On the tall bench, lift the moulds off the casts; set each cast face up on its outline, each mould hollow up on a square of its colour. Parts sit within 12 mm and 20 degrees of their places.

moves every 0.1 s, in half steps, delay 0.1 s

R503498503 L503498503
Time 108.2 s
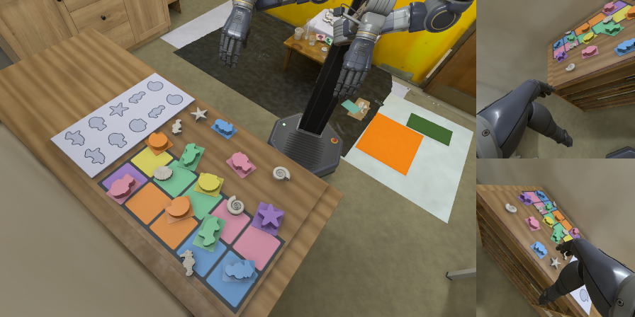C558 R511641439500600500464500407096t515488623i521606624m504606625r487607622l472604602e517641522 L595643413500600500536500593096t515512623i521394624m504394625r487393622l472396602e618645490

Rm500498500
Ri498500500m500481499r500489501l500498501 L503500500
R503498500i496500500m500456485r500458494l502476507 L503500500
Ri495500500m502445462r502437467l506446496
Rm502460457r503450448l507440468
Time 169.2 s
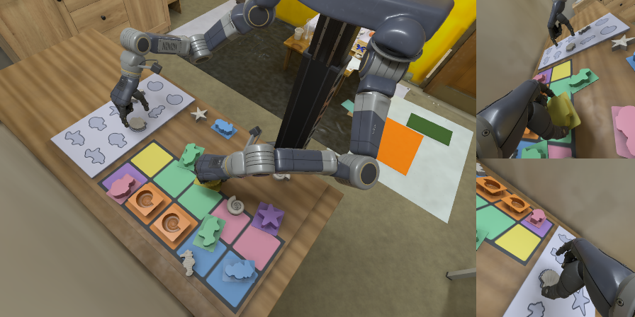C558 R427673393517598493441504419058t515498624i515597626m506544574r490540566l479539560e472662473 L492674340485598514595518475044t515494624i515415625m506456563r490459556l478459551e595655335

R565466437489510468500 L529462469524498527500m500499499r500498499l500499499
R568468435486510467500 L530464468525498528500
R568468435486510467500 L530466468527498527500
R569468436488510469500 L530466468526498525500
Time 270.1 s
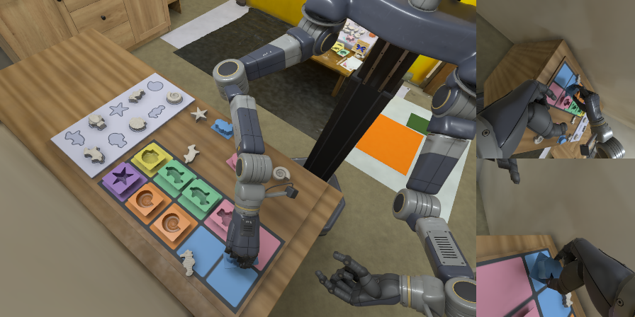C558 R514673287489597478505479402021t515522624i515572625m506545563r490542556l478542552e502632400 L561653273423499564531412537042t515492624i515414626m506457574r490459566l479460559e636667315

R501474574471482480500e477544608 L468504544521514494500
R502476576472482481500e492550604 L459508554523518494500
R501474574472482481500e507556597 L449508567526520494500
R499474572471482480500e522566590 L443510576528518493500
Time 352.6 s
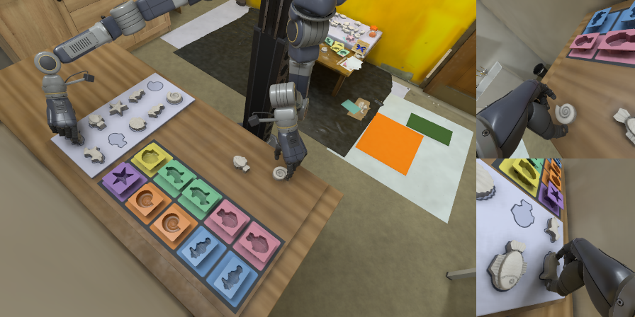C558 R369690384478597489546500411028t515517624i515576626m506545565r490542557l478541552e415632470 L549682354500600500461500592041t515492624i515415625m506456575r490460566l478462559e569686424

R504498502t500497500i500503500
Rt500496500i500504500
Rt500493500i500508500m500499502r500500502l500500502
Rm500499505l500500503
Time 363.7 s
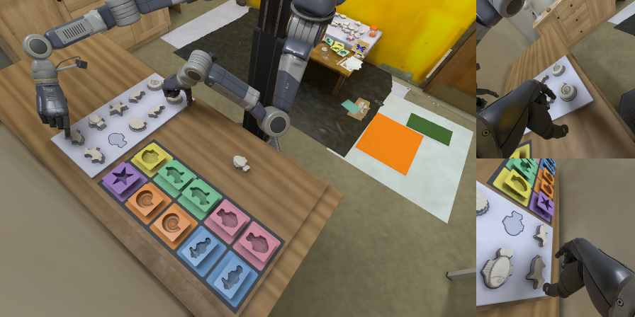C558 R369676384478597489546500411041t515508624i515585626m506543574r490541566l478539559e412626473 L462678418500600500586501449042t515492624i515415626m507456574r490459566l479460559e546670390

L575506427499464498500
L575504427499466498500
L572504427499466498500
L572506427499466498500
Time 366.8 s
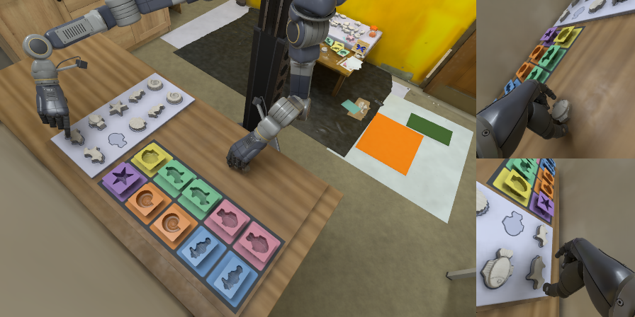C558 R370676383478597489546500411041t515508624i515585626m506543574r490541566l478539559e412626473 L515691363500600500590500543041t515491624i515415626m507456574r490459566l479460559e571686425

L503506500
Lt500490500i500511500
Lt500501500i500503499
Lt501496499i501507498m500500498r500500497l500500498
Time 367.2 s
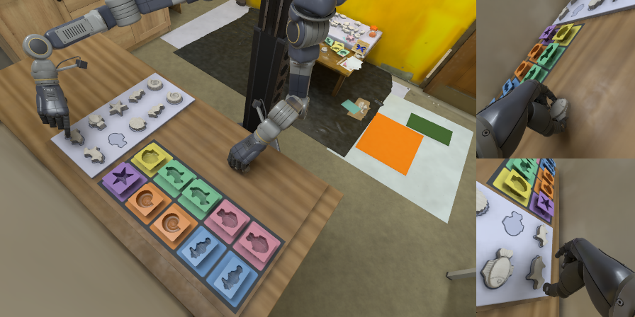C558 R370676383478597489546500411041t515508624i515585626m506543574r490541566l478539559e412626473 L515693363500600500590500543028t515482625i515423626m507456574r490459566l479460559e570686426

Li501506499m500500497
L501500502500500503500t501492499i501507499m500500497r500500497l501500497
Lt500492499m500500497r500500497
L501498502m500500497r500500497l501499498
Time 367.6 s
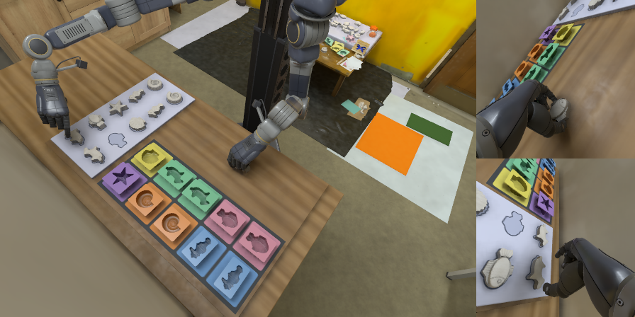C558 R370676383478597489546500411041t515508624i515585626m506543574r490541566l478539559e412626473 L515693363499600500590500544028t515483624i515425625m507456571r490460563l479460556e570686426

Lm500500497r500500497l500500498
L501490502
L501480502m500500497r500499497l500500498
L501464502e520490461
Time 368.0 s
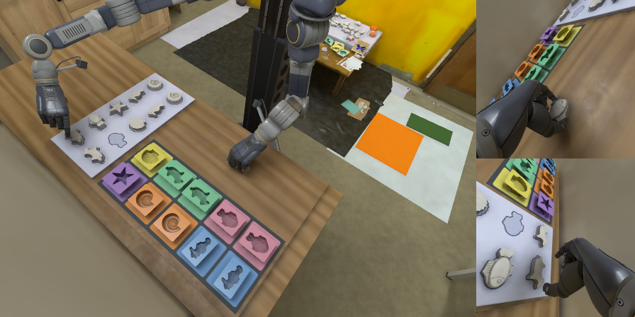C558 R369676383478597489546500411041t515508624i515585626m506543574r490541566l478539559e412626473 L515692363499600500590501543028t515483624i515425625m507456568r490460560l479460554e571686425

L498452501
L485450504500498500500m500499498r499499499l500499499
L468456508500496500500
L446466513500496500500
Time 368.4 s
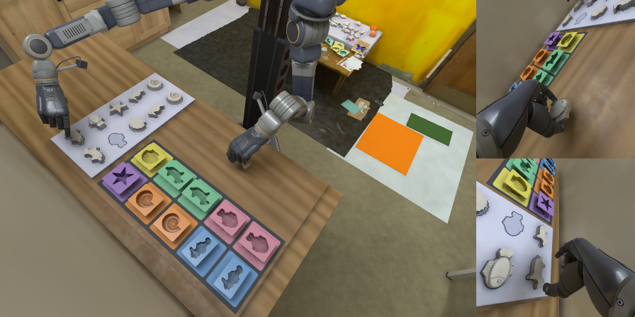C558 R370676383478597489546500411041t515508624i515585626m506543574r490541566l478539559e412626473 L513682363499600500590501544028t515483624i515425625m507455565r490458558l478459552e574683413

L426476516500494500500
L407486518500494500500
L397492522500494500500
L392494523500494500500
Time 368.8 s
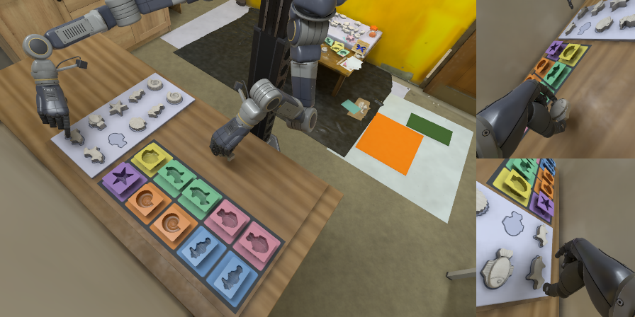C558 R370676383478597489546500411041t515508624i515585626m506543574r490541566l478539559e412626473 L495678367500600500588500548028t515483624i515425625m507455564r489458558l478459552e568678400

L392496523500494503500e443468446
L392496523500494503500
L392496523498494501500
L391496521498494501500
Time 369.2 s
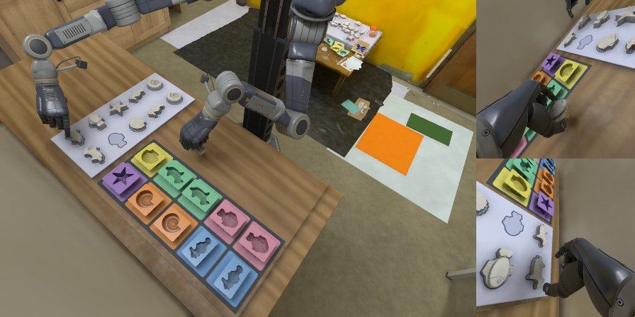C558 R369676383478597489546500411041t515508624i515585626m506543574r490541566l478539559e412626473 L471677371500600500586500552028t515483624i515425625m507455564r489458558l478459552e553671390

L393496520500494503500
L394494521501494502500
L394494521500494500500
L394496521498492501500e413450498
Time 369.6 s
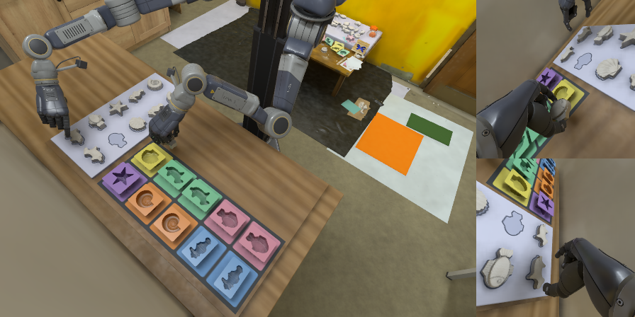C558 R369676383478597489546500411041t515508624i515585626m506543574r490541566l478539559e412626473 L447676376500600500583499555028t515483624i515425625m507455564r489458558l478459552e534662386

L393496520
L394496518500494503500
L397498519500494503500
L406504517498494501500
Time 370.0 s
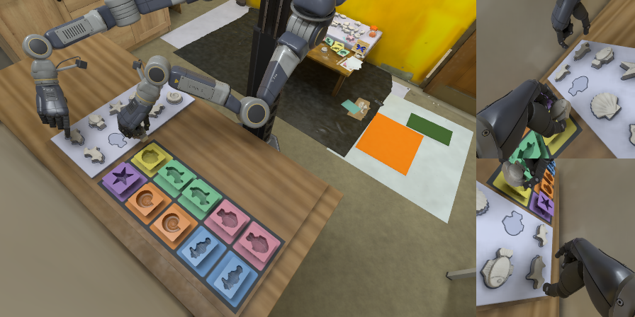C558 R369676383478597489546500411041t515508624i515585626m506543574r490541566l478539559e412626473 L423676381500600500580500559028t515483624i515425625m507455564r489458558l478459552e515651390

L419512514498494501500t501492499
L441524509501494502500
L463534504501496502500
L484540500
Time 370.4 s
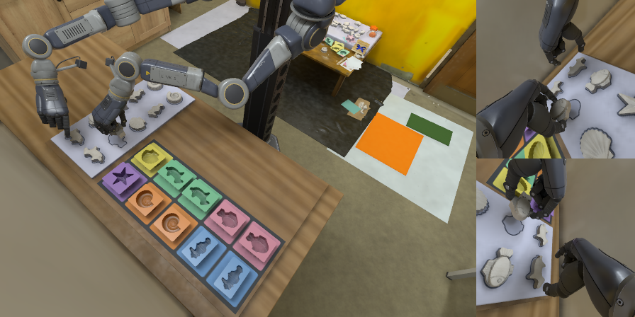C558 R369676384478597489546500411041t515508624i515585626m506543574r490541566l478539559e412626473 L406679384500600500578499563028t515483624i515425625m507455564r489458558l478459552e504643398

L500542497498498501500
L506536498
R504498502 L504526499
L504516499
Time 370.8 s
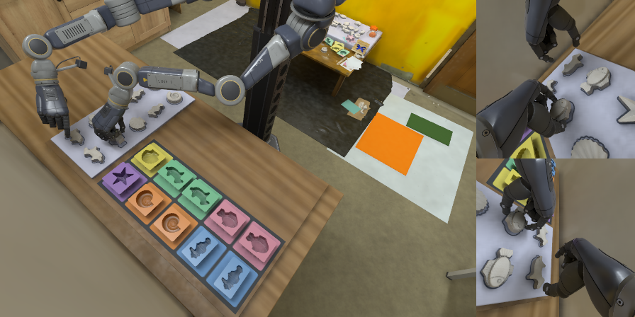C558 R369676383478597489546500411041t515508624i515585626m506543574r490541566l478539559e412626473 L404688384500600500577500563028t515483624i515425625m507455564r489458558l478459552e504645400

L504508499
L504502499
hold
L503498500
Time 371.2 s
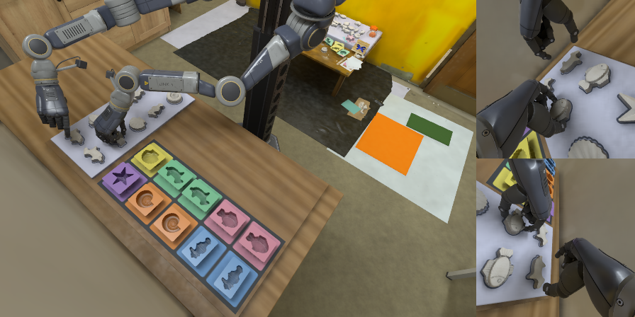C558 R369676384478597489546500411041t515508624i515585626m506543574r490541566l478539559e412626473 L404690384500600500577500563028t515483624i515425625m507455564r489458558l478459552e504646400

hold
Lt501494500i500505500
L503498500t500498500i500502500
L503500500t500501500i500499500
Lt500502500i500498500
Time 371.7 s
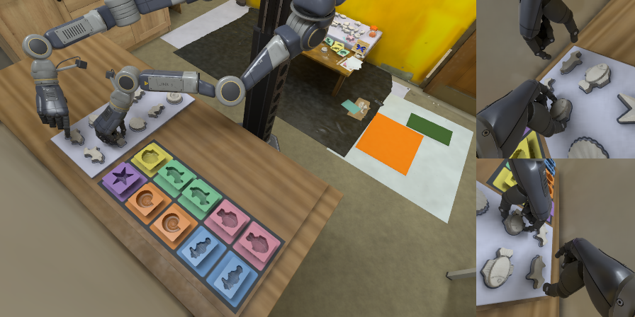C558 R369676384478597489546500411041t515508624i515585626m506543574r490541566l478539559e412626473 L404690384500600500577500563029t515483624i515424625m507455564r489458558l478459552e504646400

Lt500504500i500497500
Lt500505500i500496500
Lt500507500i500493500m500501504r500502503l501502502
L506498501m500501507r501503504l501502503
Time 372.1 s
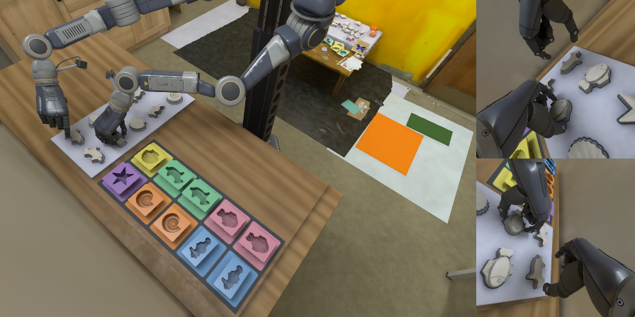C558 R369676384478597489546500411041t515508624i515585626m506543574r490541566l478539559e412626473 L404690384500600500577500563035t515487624i515420625m507455564r489458558l478459552e504646400

Lm500501507r500501506l500501505
Lm500500506r500500504l500500504
R509496508t500492500i500509500 L503494500r500499503l500500503
R518494519t500483500i500517499 L503486500r500500502
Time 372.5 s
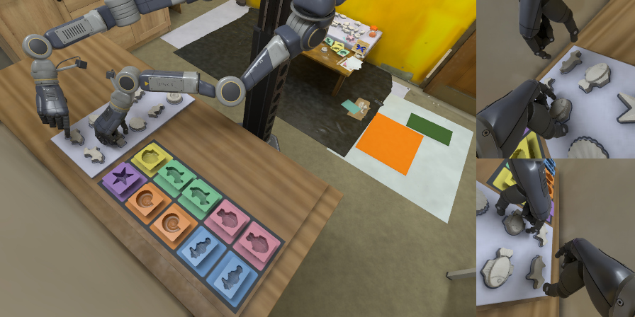C558 R369676384478597489546500411041t515508624i515585626m506543574r490541566l478539559e411627474 L404690384500600500577500563041t515492624i515415625m507456573r490460564l478461558e504646400

R529492533t500483499i500517498 L504474502r500500502l501500502
R540488547i500510499e481512572 L504460502
R552488561e485512587 L513450500e499482483
R561486572e490516593 L526450497
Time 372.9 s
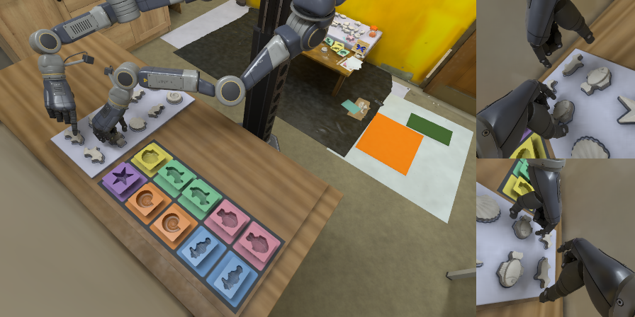C558 R376675392478597489545500411068t515490624i515604624m506543574r490541566l478539559e407630491 L405684384500600500577500563041t515492624i515415625m507456574r490460566l479461560e504644398

R566484575e497516592 L546456494t500508500i500491500
R566484575e503512587 L566466493t500517500i500483500
R566484575e508508583 L585474491t500517499i500484499
R566484575e513506580 L599482489
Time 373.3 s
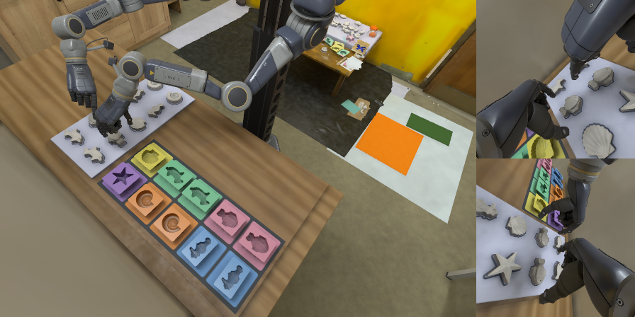C558 R389672408477597488545500411069t515490623i515604624m506543574r490541566l478539559e408632512 L415675382499600499577501563060t515504625i515402625m507456574r490460566l479461560e514649391

R566484575 L606486489i500497499
R564484577 L606486489
R564484577 L606486489
R564486577e531504570 L606486489
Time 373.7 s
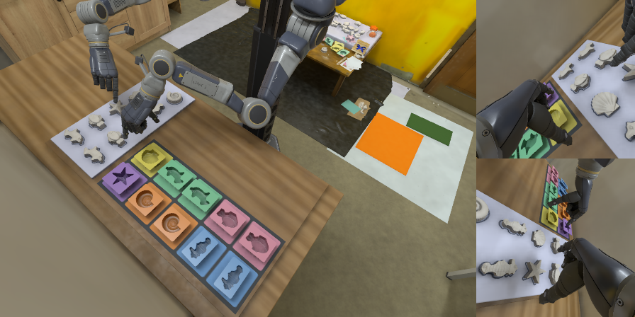C558 R403669425477597488545500411069t515490623i515604624m506543574r490541566l478539559e414635529 L438672380499600499577501563068t515510624i515399625m507456574r490460566l479461560e529659386

R564486577e535500569 L608486487
R563484575e540502568 L608486487
R559484570e543504563 L606486489
R554488564e544504555 L606488489
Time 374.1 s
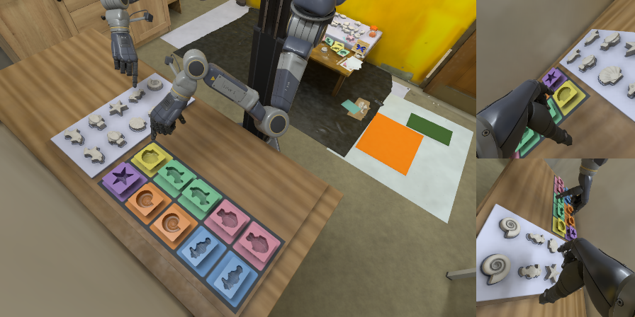C558 R416666441477597488545500411069t515490623i515604624m506543574r490541566l478539559e423636545 L460668377499600499577501563068t515510624i515399625m507456574r490460566l479461560e545666386

R543490553e538502544 L606488489
R531492539 L608486487
R520494522 L601486488
R509498508 L589488490
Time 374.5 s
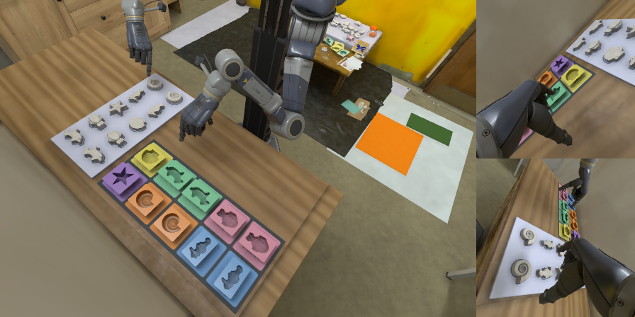C558 R424664452478597488545500411069t515490623i515604624m506543574r490541566l478539559e430637552 L483665375499600499577501563068t515510624i515399625m507456574r490460566l479461560e558672390

L573492492
L555494495e532506511
L533496496
L514498499
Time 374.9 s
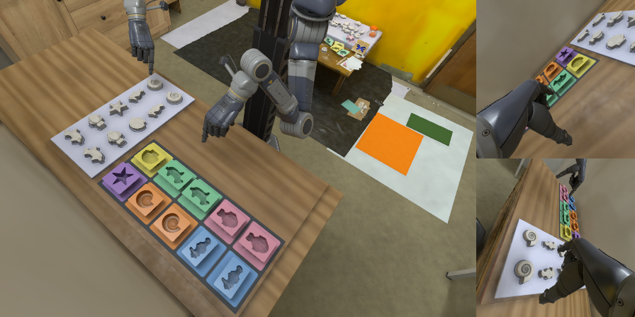C558 R425664452478597489546500411069t515490623i515604624m506543574r490541566l478539559e430637552 L497664373499600500577501563068t515510624i515399625m507456574r490460566l479461560e565674393

hold
hold
hold
hold
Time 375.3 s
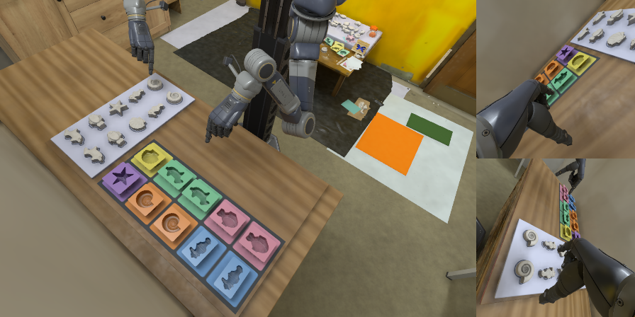C558 R425664452478597489546500411069t515490623i515604624m506543574r490541566l478539559e430637552 L498664373500600500577500563068t515510624i515399625m507456574r490460566l479461560e565674393

R501498502
L503498500
hold
L503500500
